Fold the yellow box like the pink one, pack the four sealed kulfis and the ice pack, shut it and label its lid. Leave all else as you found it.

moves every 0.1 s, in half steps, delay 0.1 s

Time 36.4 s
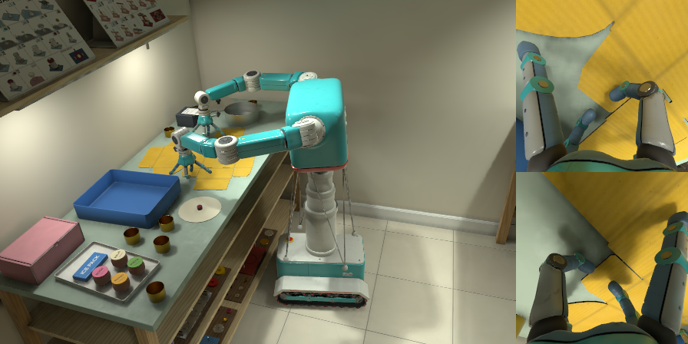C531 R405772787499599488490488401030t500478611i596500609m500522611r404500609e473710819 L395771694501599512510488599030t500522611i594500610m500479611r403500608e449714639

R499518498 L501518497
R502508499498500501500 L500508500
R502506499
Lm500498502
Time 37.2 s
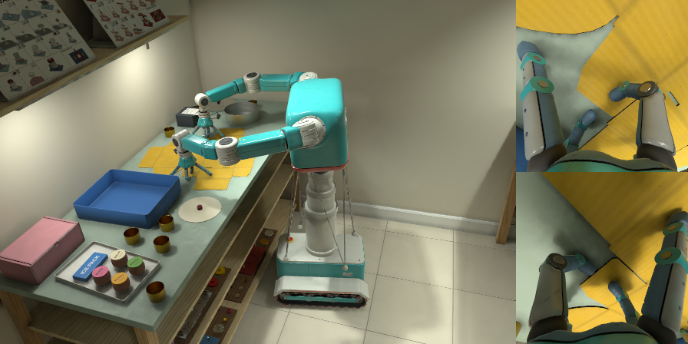C531 R405775787498599488490488401029t500479610i596500609m500522611r404500609e473712818 L395774693501599512510488599029t500522611i594500610m500480609r403500608e449716639

R501502490t500498503 L502502511
R500502486t500498503 L502502515500500500500m500497504
R500502486t500498503 L502502515
R501502487 L503502512
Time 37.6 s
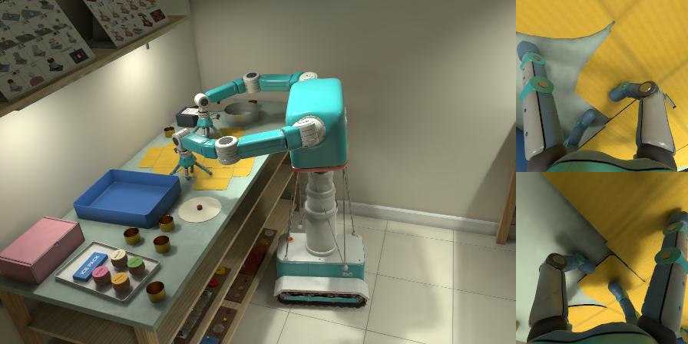C531 R404775785498599488490488401030t500478611i596500609m500522611r404500609e473712818 L395773695501599512510488599031t500522611i595500610m500478611r403500608e449715640

R501502490 L504502510m500498503
hold
L503504505
Lm500500502
hold
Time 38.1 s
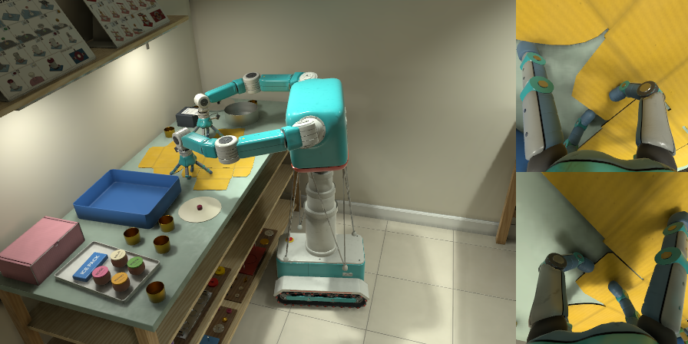C531 R404774784498599488489488401032t500477612i596500609m500522611r404500609e472711817 L395773696501599511510489599032t500522611i595500610m500476612r403500608e449715642

Rt500501501 Lm500501501
R501502494 L503504505
L503502505m500502501
R501498490t500502500 L503498501
R500494486 L502496496m500503501
R501488483 L501490494m500503500
R501482483t500504499 L501482494
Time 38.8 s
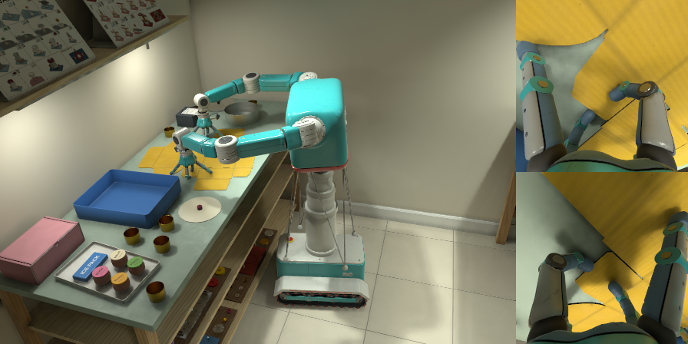C531 R404774783498599488489488401033t500476613i596500609m500522611r404500609e472711816 L395773696501599511510489599032t500522611i595500610m500476613r403500608e449715641

R501476483t500504498 L502474496m500504498
R501472480t500505497 L503472498m500505497
R501470476502500499500 L503470501500500500500m500506496
R500472474504498500500t500506496 L502470503497500499500m500507496
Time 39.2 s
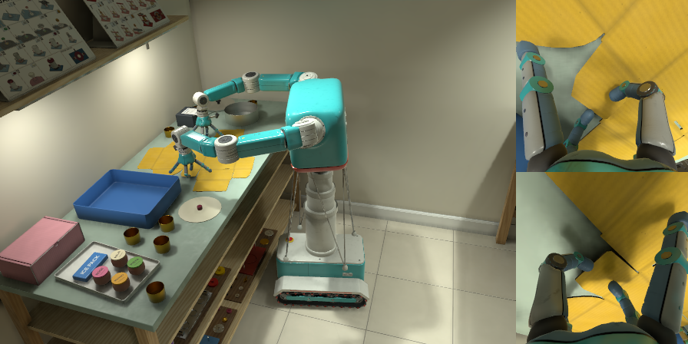C531 R404770781498599488489488401033t500476613i596500609m500522611r404500609e472709815 L395769694501599512510488599034t500522611i595500610m500474614r403500608e449713639

R499474472509498499500 L503472508491500501500m500509495
R499476469513500499500t500506496 L504476510485500502500
R499478465518500498500t500506496 L503478512482500502500m500510495
R500480462518498498500t500507496 L502480515482500502500m500510495
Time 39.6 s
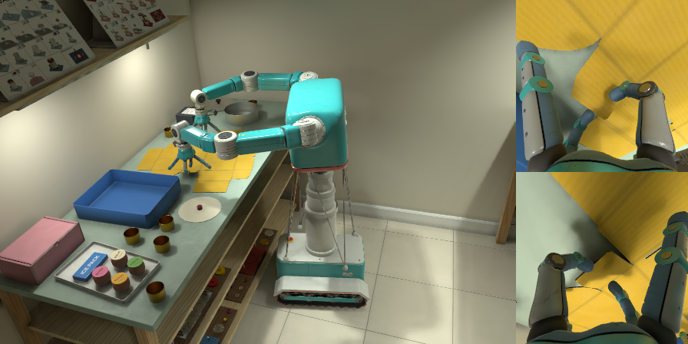C531 R403765777499600495489495401032t500476612i596500609m500522611r404500609e470706810 L395764694500600505510495599034t500522611i595500610m500475613r403500608e449709642

R501484464518498498500 L504480521482502502500m500510495
R500488467518498498500t500507498 L503484524482502502500
R500492467518500498500 L503486527481500500500m500509496
R500494467516500499500 L504488528484500501500
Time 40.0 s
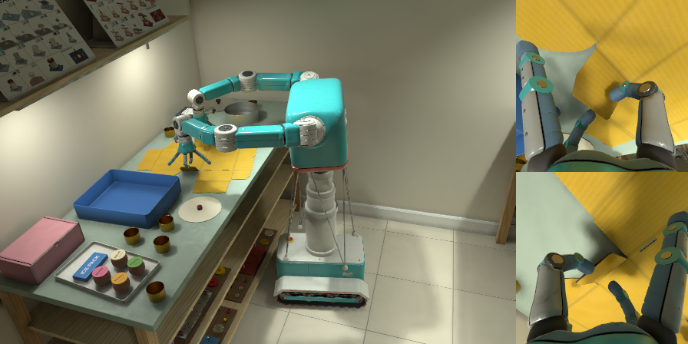C531 R403760772501600509490509401030t500478609i596500609m500522611r404500609e467703799 L395760696499600491510509599031t500522611i595500610m500478610r403500608e448706650

R500498462503498498500t500505500 L504492536496502500500m500507499
R499502458490498499500t500504502 L505496542509502499500
R500506455477500501500t500502503 L505502544522500498500m500504502
R500510455468500502500t500498505e503506519 L503508546531500497500m500502504
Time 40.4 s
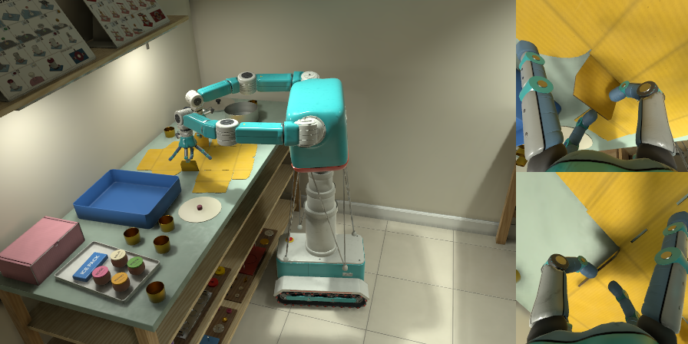C531 R402758765501599513490513401024t500484606i596500609m500522611r404500609e466702791 L396757702498599487510513599026t500522611i595500610m500483606r403500608e449704659

R500512460463500502500t500495507 L503510541536500496500m500497507
R501512461463500502500t500492508 L500512538538500497500m500492510
R502512466462500503500t500491508 L498514534538500497500m500488511
R505506466460500504500t500494504 L498508534538500497500m500491506
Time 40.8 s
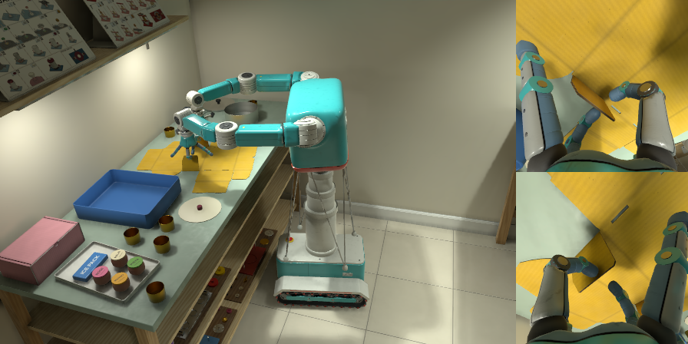C531 R402760755499599489490489401026t500482611i596500609m500522611r404500609e467704796 L397758712501599511510489599023t500522611i595500609m500485609r403500608e448707655

R507510470460500504500t500496502 L501512531538500497500m500493503
R503518472463500505500t500498500 L500518526538500497500m500496501
R502524477469500503500t500499499 L498524523531500497500
R504524481478500502500 L499524517522500498500m500499499
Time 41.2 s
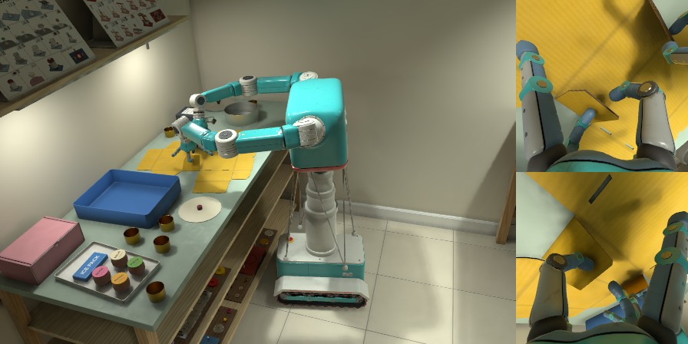C531 R402763748496592461491461408033t500476614i596500609m500522611r404500609e468711804 L396761719504592538509462592032t500522611i595500609m500476614r403500608e449714650

R503526486487500501500t500501498 L501526516513500499500m500500498
R501526487 L503526512
R502516492t500502498 L503518508m500501499
Lm500501499
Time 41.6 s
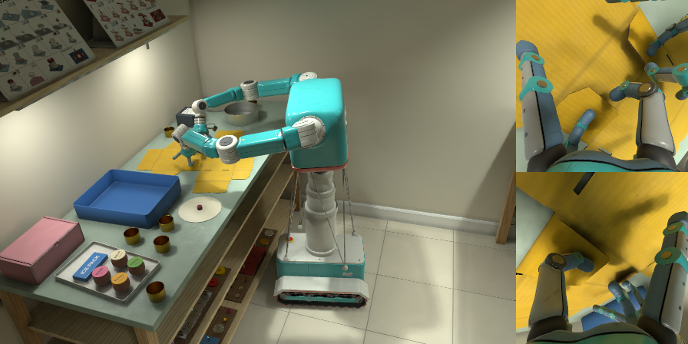C531 R402768744495587451491451413032t500477612i596500609m500522611r404500609e469717805 L396767723505587548509451587032t500522611i595500609m500476612r403500608e449720650

hold
Rt500501500
Lm500501500
R500494500502500499500 L503494501498500501500
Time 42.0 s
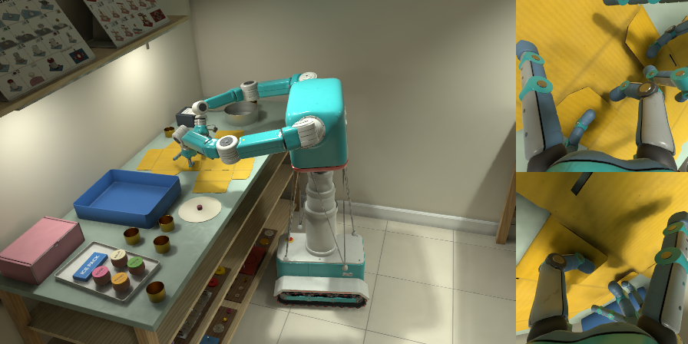C531 R402769744495587452491451413030t500478611i596500609m500522611r404500609e469718805 L396768723505588548509452587031t500522611i595500609m500477611r403500608e449720651

R499472503513500499500 L502472496489500502500m500501500
R503448508524500497500 L505444492478500502500m500501500
R512426511531500497500e494430483 L516422485469500503500
R524418518534500497500 L533416477469500503500
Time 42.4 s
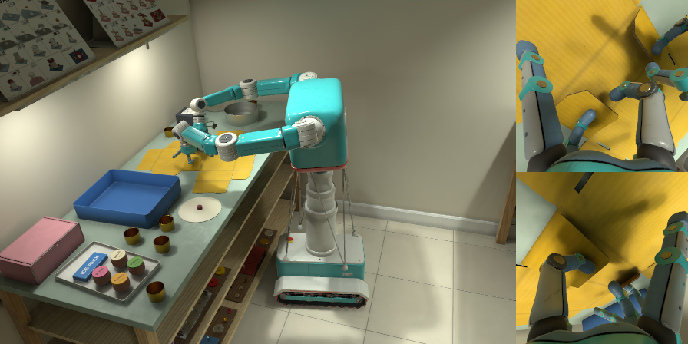C531 R402764745496591460491459409030t500479611i596500609m500522611r404500609e468713802 L396763722504591541509459591030t500522611i595500609m500478611r403500608e449715652

R543426530529500498500 L551426465473500503500
R564446540522500498500 L564444452477500501500
R580472551515500498500 L572468442484500501500
R587488554511500498500 L577488434488500500500
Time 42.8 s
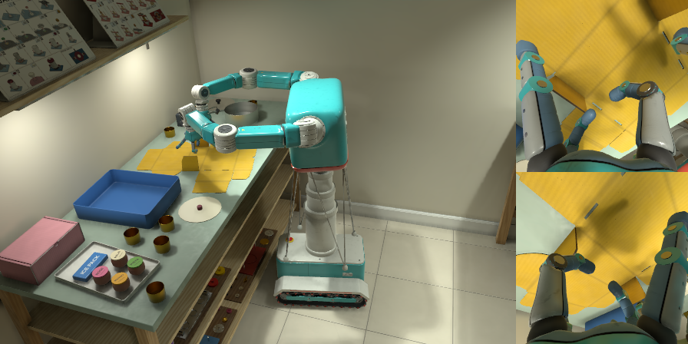C531 R411750752498598480490479403030t500479611i596500609m500522611r404500609e469700807 L406748714502598521510479597030t500522611i595500609m500479611r403500608e448704645

R588498553508500497500e539482587 L580498428491500501500
R590500552506500498500 L579498430493500500500
R594506547506500498500 L582504436494500499500
R595512541 L587510442
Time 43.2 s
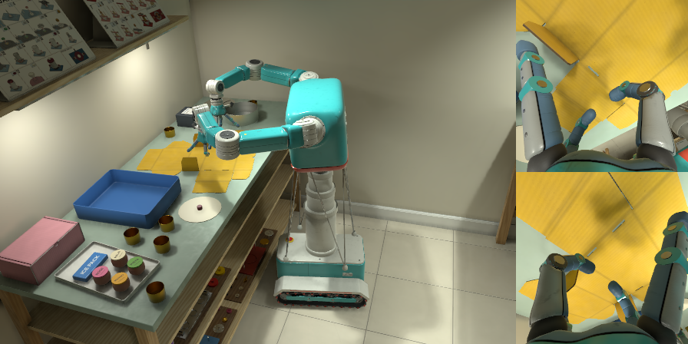C531 R429749763498599486489486402030t500479611i596500609m500522611r404500609e478696826 L422747699500599514509486599030t500522611i595500609m500479611r403500608e452702626

R595516534502498499500 L590516447497502499500
R597520528 L590520452
R593530526e546500549 L586530457
R582542524 L580542461
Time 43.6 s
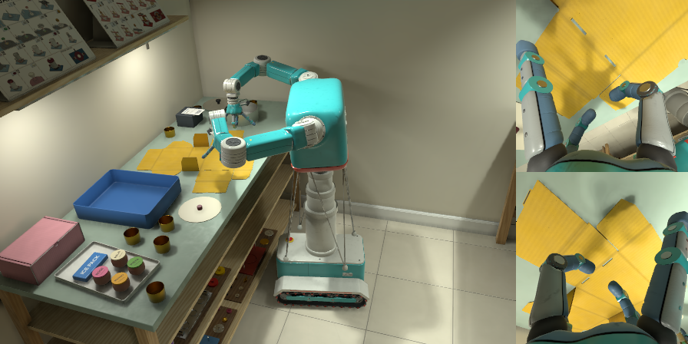C531 R449753771498599488490488401030t500479611i596500609m500522611r404500609e488696839 L440751687500599512510488599030t500522611i595500609m500479611r403500608e459703610

R557560516 L555560474
R530576507 L529574486
R511570502 L511570495
R503550501 L503552498
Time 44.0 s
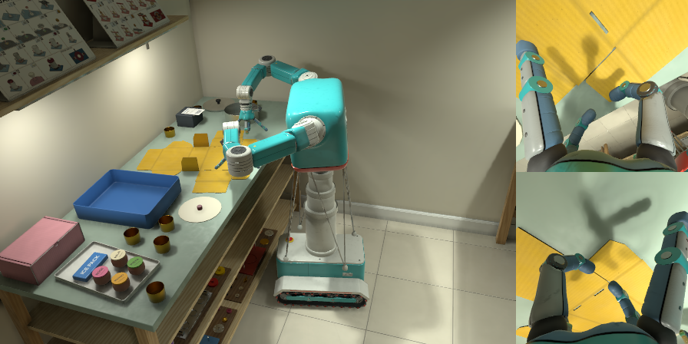C531 R462765774499599488490488401030t500479611i596500609m500522611r404500609e493700845 L452764681501599512510488599030t500522611i595500609m500479611r403500608e463708603

R502524499 L502526499
hold
R500498500
hold
